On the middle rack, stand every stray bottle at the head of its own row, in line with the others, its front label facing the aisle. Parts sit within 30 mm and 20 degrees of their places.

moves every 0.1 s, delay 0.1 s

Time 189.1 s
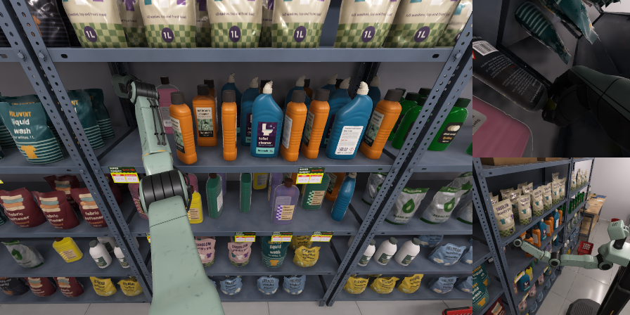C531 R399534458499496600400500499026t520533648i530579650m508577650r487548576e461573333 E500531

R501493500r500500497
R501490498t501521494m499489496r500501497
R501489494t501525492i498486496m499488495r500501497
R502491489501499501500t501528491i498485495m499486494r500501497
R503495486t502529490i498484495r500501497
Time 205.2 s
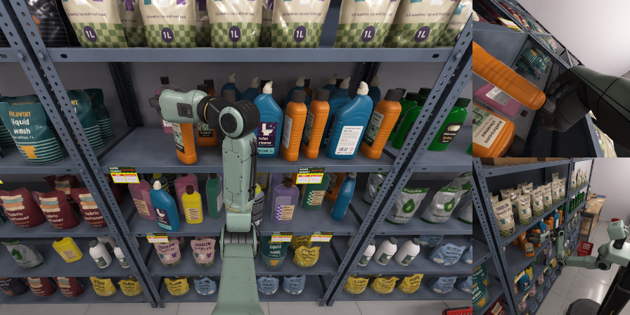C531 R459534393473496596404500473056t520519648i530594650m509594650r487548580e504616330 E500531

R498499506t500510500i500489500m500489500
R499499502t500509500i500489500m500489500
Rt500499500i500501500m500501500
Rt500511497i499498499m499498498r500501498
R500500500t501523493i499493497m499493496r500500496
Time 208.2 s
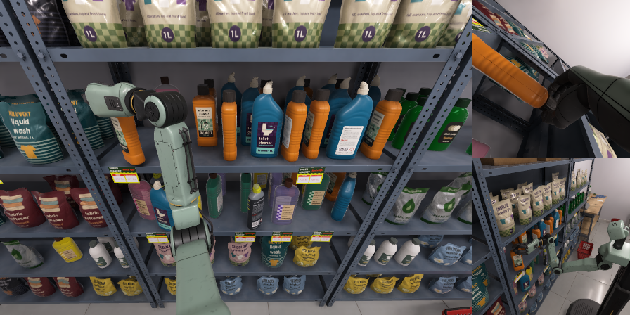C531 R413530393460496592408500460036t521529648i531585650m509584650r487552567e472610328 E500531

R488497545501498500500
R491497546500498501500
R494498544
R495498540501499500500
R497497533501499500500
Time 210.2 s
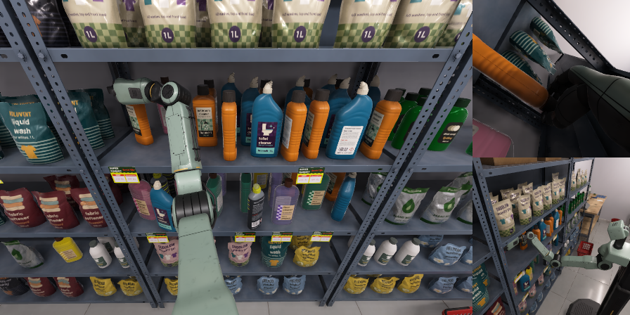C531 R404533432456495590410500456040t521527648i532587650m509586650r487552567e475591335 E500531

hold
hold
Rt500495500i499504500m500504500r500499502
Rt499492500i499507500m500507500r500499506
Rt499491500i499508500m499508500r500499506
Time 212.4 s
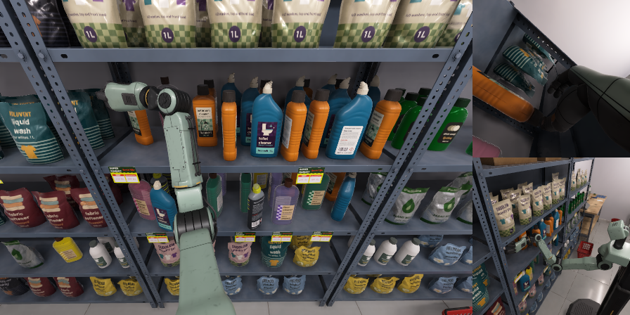C531 R407534414454496589411500454063t519515648i531597650m508597650r487548580e475602332 E500531

R501500497
hold
hold
R500500497t500502500i500498500m500498500
R501500492t500505500i500495500m500495500
R502501483t500505500m500495500
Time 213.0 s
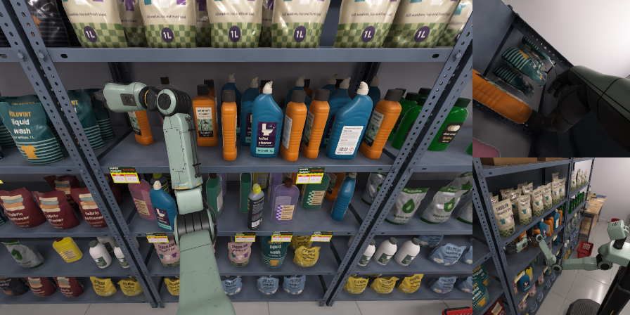C531 R408534412454496589411500454062t519515648i531597650m508597650r487548580e475603331 E500531

R504502474t500505500i500496500m500496500
R505509465500501500500t500506499i500497499m500497499r500500499
R506518461500502500500t500499500i500499500m500499500r500501500
R506528463500504500500t500501500i500499500m500499500
R507536468500505500500t500499501r500500501
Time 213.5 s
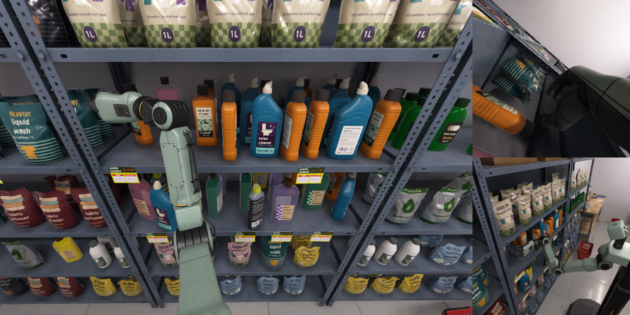C531 R410538397456496590410500456049t520522648i531590649m508591649r487548579e474614326 E500531

R507541473500505500500
R507544476499505500500
R508546479499505500500
R508547482500506500500
R507547484500506500500
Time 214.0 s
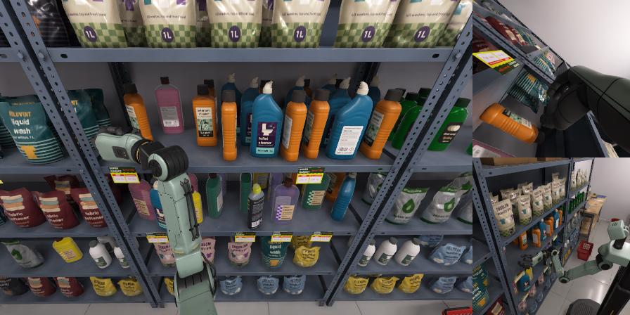C531 R415561382465496594406499465050t519521649i531590650m508590650r487548580e475638309 E500531

R507547484500506499500
R508547485500506499500
R508547485500505500500
R508548487500505500500
R508548489500506500500
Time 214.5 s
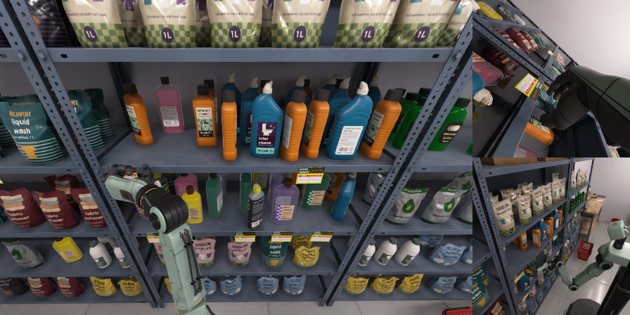C531 R420588373475496597403500475050t519521649i531590650m508590650r487548580e482658284 E500531

R508547495500506500500
R508545502500505500500
R507538508500503500500
R505527512500502500500
R503516511
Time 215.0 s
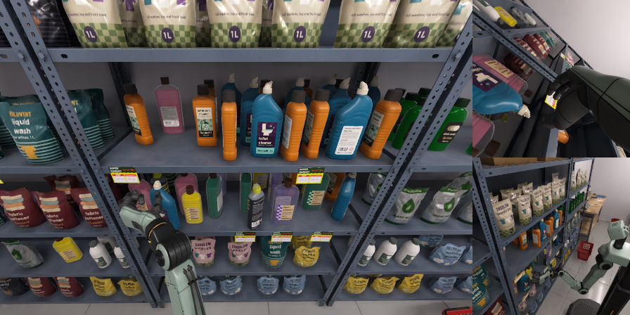C531 R424612372485496599401500485050t520521649i531590650m508590650r487548580e491667263 E500531

R501509507
hold
R500500500
hold
hold
R500501504
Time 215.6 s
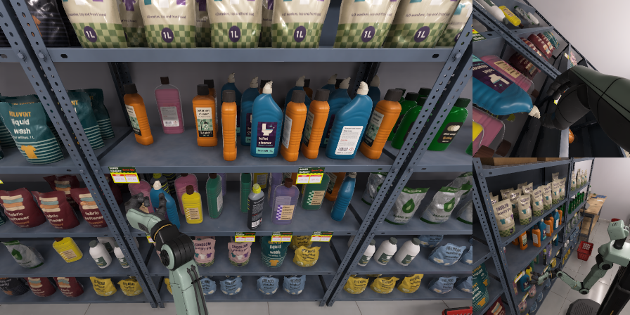C531 R425617376485496599401500485050t520521649i531590650m508590650r487548580e492668262 E500531

R499502509
R499505518
R499506527499501500500
R499504531
R499502529t500502500i500499500m500498500
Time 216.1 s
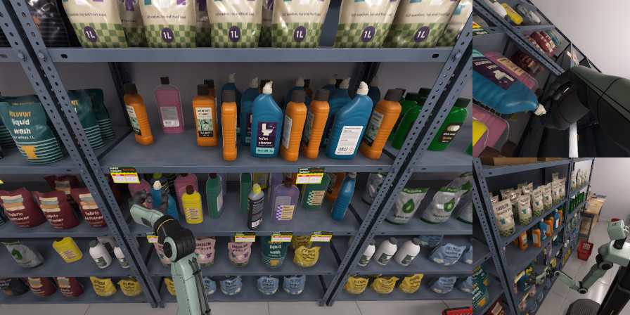C531 R425619384486496599401500486050t520521649i531590650m508590650r487548580e491666267 E500531

R500500520t500506500i500495500m500495500
R500499511t500509500i500492500m500492500
R500499504t500511500i500490500m500490500
Rt500511500i500489500m500489500
Rt500511500i500502500m500489500
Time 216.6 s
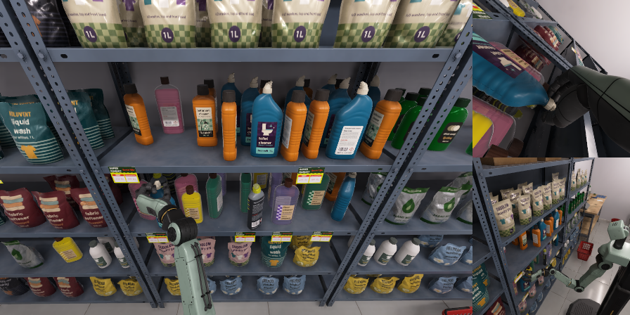C531 R424619393486496599401500486034t520530649i531584650m508582650r487548580e489664274 E500531

R501501500t500501499i500498499m500501499r500500499
Rt501510496i499493497m500498497r500500497
Rt502519492i498486496m500493495r500500496
Rt502523492i498484496m500489496
Rt502522492i499484496m499487495r500500496
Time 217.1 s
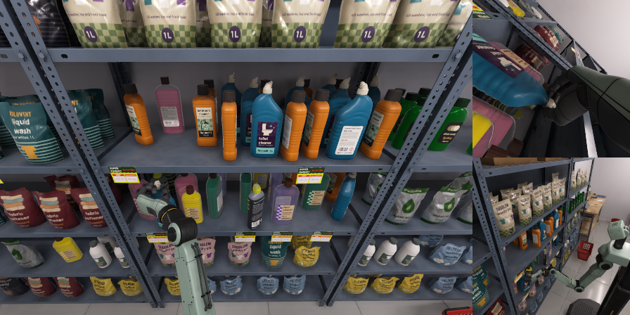C531 R424619393486496599401499486022t520539647i530581649m508577649r487548577e489664274 E500531

Ri499484496
Ri499484496r500500497
Rr500501497
Rr500501497
R501501500
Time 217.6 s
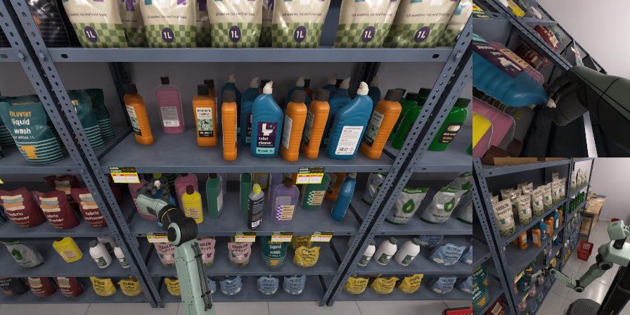C531 R424619393486496599401499486020t520539647i530580650m507576649r487549573e489664274 E500531

R501497500t501522493r500501497
R500493500
R500491498
R501490495t499522492m500490497r500501498
R501490490
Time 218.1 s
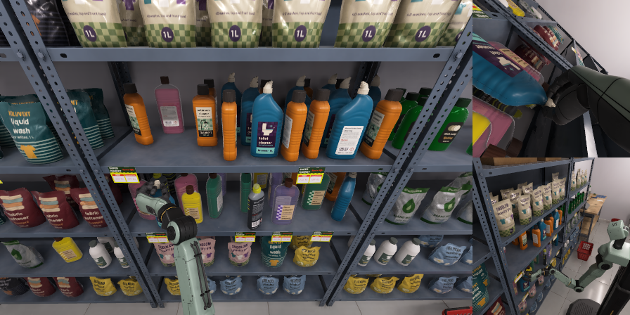C531 R424618393486497599401500486019t522539648i531580650m507574648r487550569e489663274 E500531

R501492487
R501492484501499500500
R501491481
R501488477501499500500
R501484474501498500500t497522492
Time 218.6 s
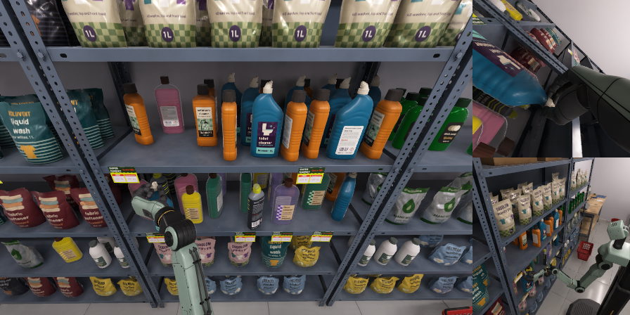C531 R425615385485497599401500485019t522539648i532579650m508574649r487551567e489665271 E500531

R499478474500497500500
R498473474500497500500
R497467476500497501500
R495461479500496501500
R494455482501495500500
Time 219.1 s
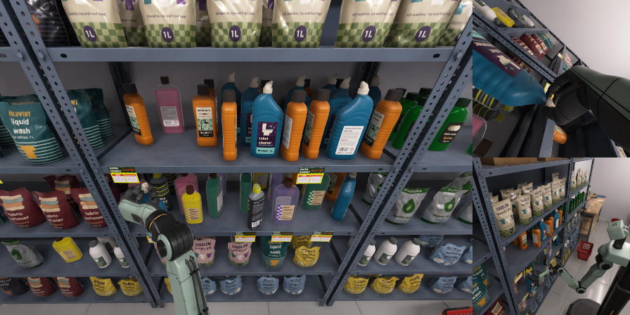C531 R424603371480497598402500480019t522539648i532579650m508574649r487551567e488665270 E500531

R494452485501495500500
R493450487500495500500t496522492m500491496
R492448489500495500500
R492447491500495500500
R493448493500495500500
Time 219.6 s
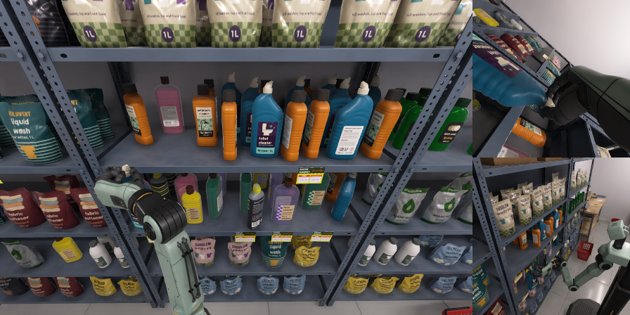C531 R419578363471496596404500471019t522539648i532579650m508574649r487551567e479654289 E500531

R493448495501495501500
R492448497501495501500
R492450500500495500500
R492452502500495500500
R493455506501495500500
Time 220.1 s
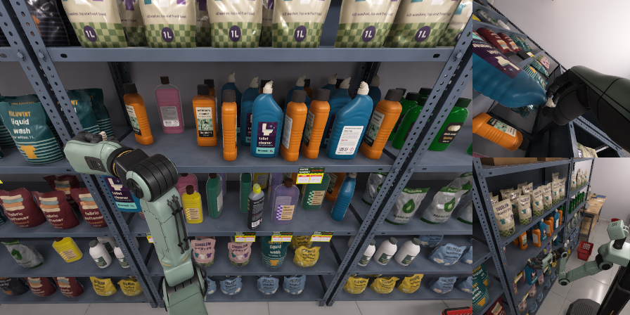C531 R414550361462497593407500462019t521539648i532579650m508574649r487551567e468632311 E500531

R493460509501496501500
R493466512501497501500
R494473514501497500500
R495479514
R496484513500499501500
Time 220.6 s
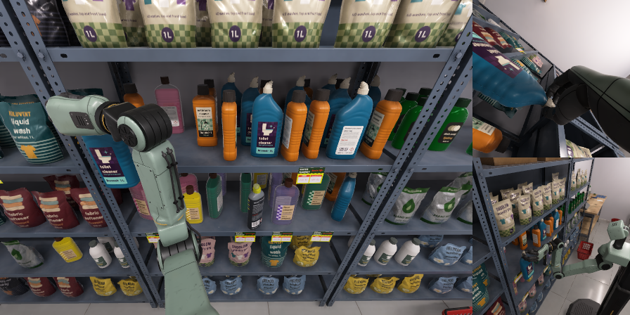C531 R409531367456497590410500456019t521539648i532579650m508574649r487551567e465613323 E500531

R497489511500499501500
R498492509501499500500
R499495506
R500496503t495522491
hold
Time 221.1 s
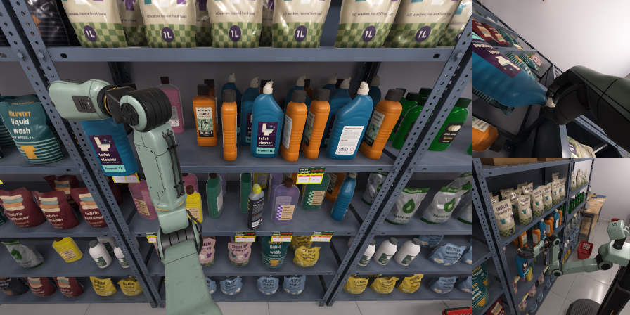C531 R407526374454497589411500454019t521539648i532579650m508574649r487551567e465608326 E500531

R501497499
hold
hold
hold
R501497498
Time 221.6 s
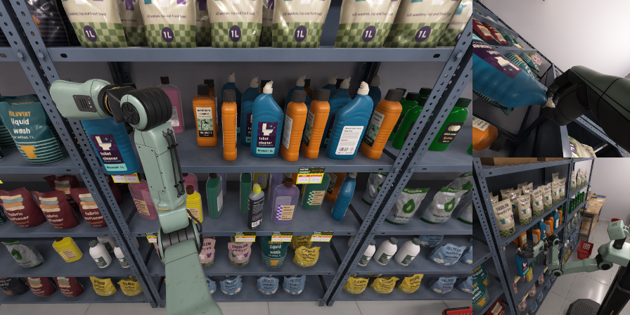C531 R407526374454496589411500454019t520539647i532579650m508574649r487551567e466608326 E500531

R502496497
hold
R501497498t498522492
hold
hold
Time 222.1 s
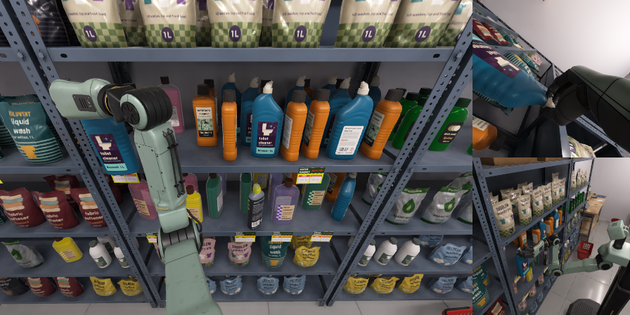C531 R407526374454496589411500454019t520539647i532579650m508574649r487551567e466608326 E500531

hold
hold
hold
hold
hold
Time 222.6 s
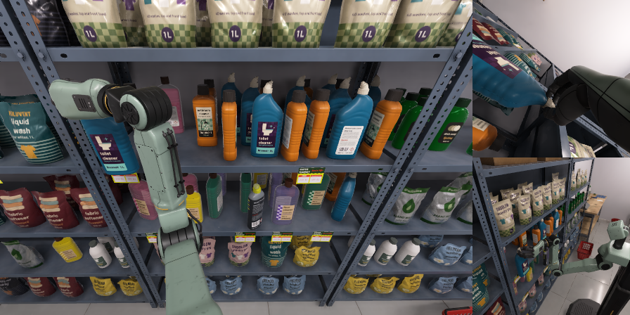C531 R407526374454496589411500454019t520539647i532579650m508574649r487551567e466608326 E500531

R501497500
R501497503
R500497507
R498498512
R497498517
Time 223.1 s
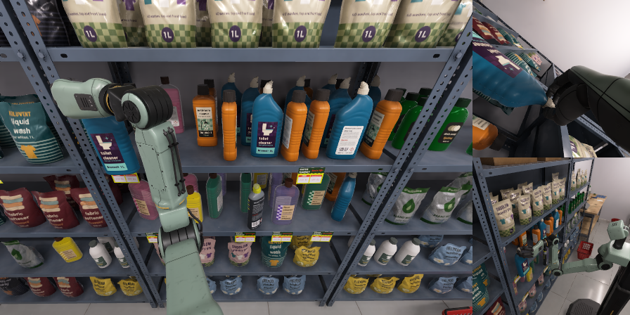C531 R407526376454496589411500454019t520539647i532579650m508574649r487551567e466607326 E500531

R495498522
R494497528
R494497532
R494497533501501500500
R493497533
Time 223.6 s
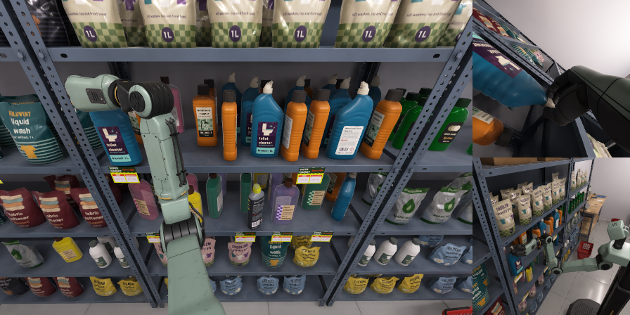C531 R404526390454497589411500454019t520539647i532579650m508574649r487551567e467604328 E500531

R494497528
R495497523
R496497517
R498498512
R499499506
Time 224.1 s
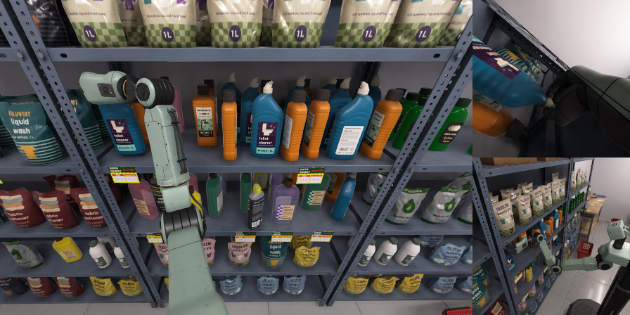C531 R400526406455496589411500455019t520539647i532579650m508574649r487551567e468598330 E500531

R500500502
R501502500
R501503499
R501502498
R501505499499500500500t499516495i498488497m499494497
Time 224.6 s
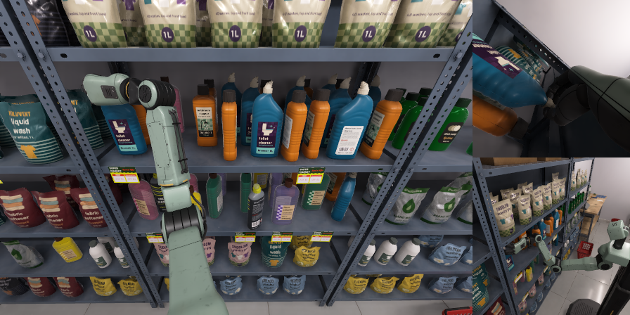C531 R400528408455496589411500455019t520539647i532579650m508574649r487551567e468599330 E500531

R504505500t499506498i499496499m500498499
R507504502t500500499i500501500m501500500
R505504502t500500499m501501500
Ri501501500m500502500
Rt499500500i500501500
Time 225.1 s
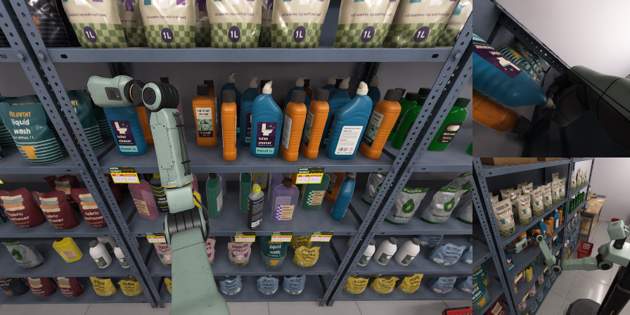C531 R402529408455496589411499455022t520536647i531580650m509575649r487551567e469601331 E500531

Rt500498500i500503500m500503500
Rt499493501i500508500m500509501r500499504
R500502501t499487501i500512500m500515501r500497507
Rt500488501i500514499m500514501r500497508
Ri499507500m500507501r500499507
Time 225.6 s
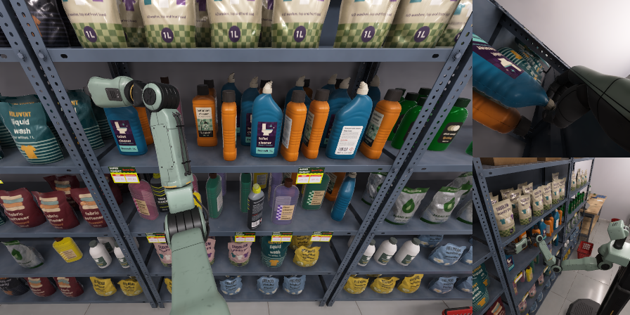C531 R402529409455496589411500455037t519529648i531588650m508584649r487550571e470601331 E500531

Ri499500500m500501500r500500505
Rt500499500i500495500r500500504
Ri500496500
hold
hold
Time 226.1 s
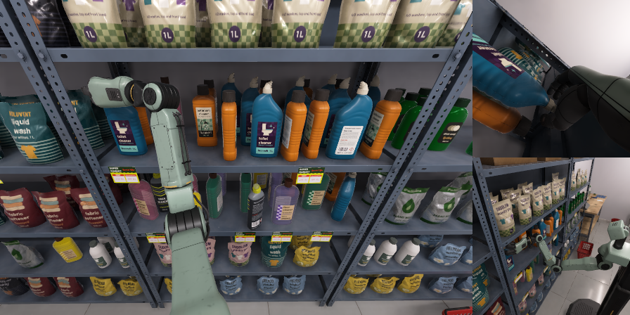C531 R402529409455497589411500455050t519522648i531591650m508591650r487548579e470601331 E500531

hold
hold
R499500501
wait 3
R501500498
R502501494
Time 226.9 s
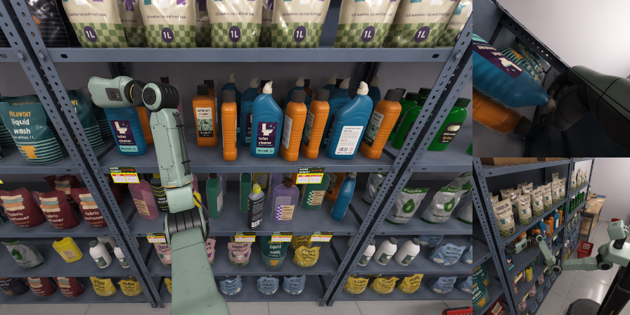C531 R402529409455496589411500455050t519522648i531591650m508591650r487548579e470600331 E500531

R503501488501499500500
R504500482
R506499476500499500500
R507500472499498500500
R506500473500498500500
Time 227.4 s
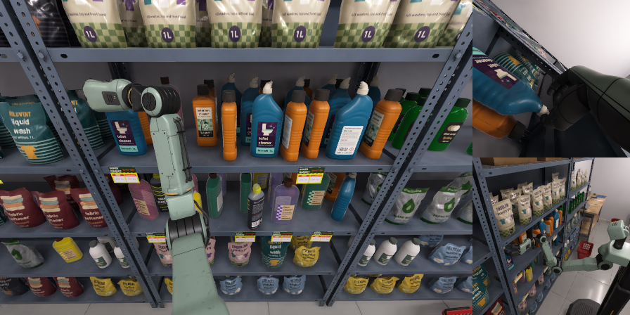C531 R404530399454496588411500454050t519522648i531591650m508591650r487548579e470605329 E500531

R505500478500498500500
R502500486
R501499493
R501499497
hold
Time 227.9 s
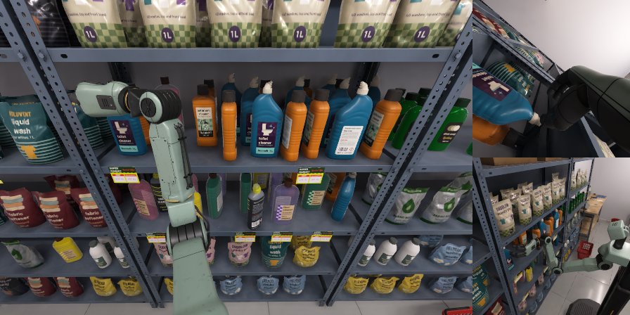C531 R406530390452496587412500452050t519522648i531591650m508591650r487548579e470608328 E500531

R500500500
R500500500
Rt500498500i500502500m500502500
R501500497500501500500
R502500493500503500500t500498500
R502501486500507500500m500501500
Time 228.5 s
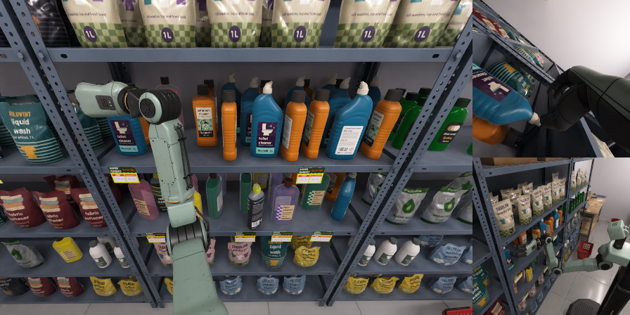C531 R406530389453496588412500453053t519520648i531592650m508592650r487548579e470608328 E500531

R504503480500511500500t500499500
R506508474500515500500
R509513472500518500500
R513519475500519500500
R517524479500519500500
